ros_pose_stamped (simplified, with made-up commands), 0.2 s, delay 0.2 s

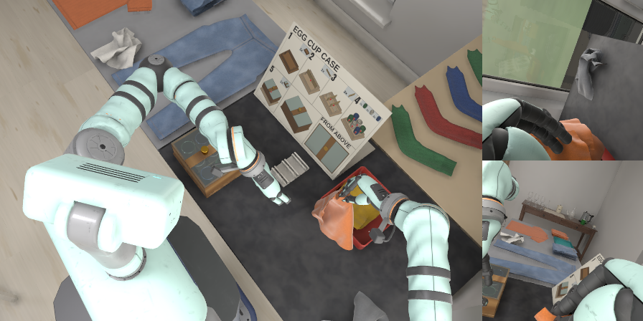R 463 -89 359, -32 36 -88, 38 90 23, 0, tips 9 34 105, 17 40 105, 3 43 107. L 373 34 266, 42 0 -91, -2 100 -1, 38, tips 13 -14 104, 18 -65 105, 4 -65 105. Base. Camera 87 -229 1228, 24 36 -90, 82 -57 0
right_pose: {position: {x: 0.4626, y: -0.0887, z: 0.3586}, orientation: {x: -0.167, y: -0.954, z: -0.153, w: 0.194}}
right_gripper: {position: 0.0000}
right_thumb: {thumb_x: 0.0095, thumb_y: 0.0343, thumb_z: 0.1053}
right_index: {index_x: 0.0166, index_y: 0.0397, index_z: 0.1046}
right_middle: {middle_x: 0.0032, middle_y: 0.0426, middle_z: 0.1068}
left_pose: {position: {x: 0.3730, y: 0.0340, z: 0.2655}, orientation: {x: -0.011, y: 0.976, z: -0.002, w: 0.215}}
left_gripper: {position: 0.0376}
left_thumb: {thumb_x: 0.0125, thumb_y: -0.0144, thumb_z: 0.1045}
left_index: {index_x: 0.0179, index_y: -0.0646, index_z: 0.1052}
left_middle: {middle_x: 0.0036, middle_y: -0.0647, middle_z: 0.1053}
base: {forward: 0.0000, left: 0.0000, turn_left: 0.000}

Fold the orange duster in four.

right_pose: {position: {x: 0.4651, y: -0.0872, z: 0.3585}, orientation: {x: -0.225, y: -0.925, z: -0.188, w: 0.241}}
right_gripper: {position: 0.0003}
right_thumb: {thumb_x: 0.0150, thumb_y: 0.0565, thumb_z: 0.0968}
right_index: {index_x: 0.0163, index_y: 0.0274, index_z: 0.0993}
right_middle: {middle_x: 0.0040, middle_y: 0.0338, middle_z: 0.1020}
left_pose: {position: {x: 0.3689, y: 0.0241, z: 0.2620}, orientation: {x: -0.012, y: 0.963, z: -0.002, w: 0.268}}
left_gripper: {position: 0.0373}
left_thumb: {thumb_x: 0.0126, thumb_y: -0.0141, thumb_z: 0.1045}
left_index: {index_x: 0.0179, index_y: -0.0636, index_z: 0.1052}
left_middle: {middle_x: 0.0036, middle_y: -0.0637, middle_z: 0.1053}
base: {forward: 0.0000, left: 0.0002, turn_left: 0.000}
